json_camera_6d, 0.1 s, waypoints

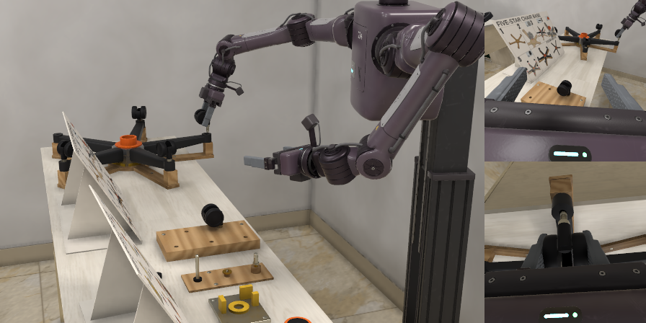R -139 -144 2378, -36 92 18, 31 29 -90, 49. L 61 -13 1507, -65 -9 76, 76 -18 62, 110. Base. Camera 735, 0 -95 -31
{"right": {"position": [-0.139, -0.144, 2.378], "rotation": [0.881, 0.269, 0.390, 0.310, 0.294, -0.904], "gripper": 0.049}, "left": {"position": [0.061, -0.013, 1.507], "rotation": [-0.082, -0.979, -0.188, 0.759, -0.184, 0.624], "gripper": 0.110}, "base": [0.000, 0.000, 0.000]}

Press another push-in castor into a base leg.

{"right": {"position": [-0.140, -0.143, 2.378], "rotation": [0.883, 0.269, 0.386, 0.302, 0.304, -0.903], "gripper": 0.038}, "left": {"position": [0.061, -0.013, 1.507], "rotation": [-0.082, -0.979, -0.189, 0.759, -0.184, 0.624], "gripper": 0.110}, "base": [0.000, 0.001, 0.000]}
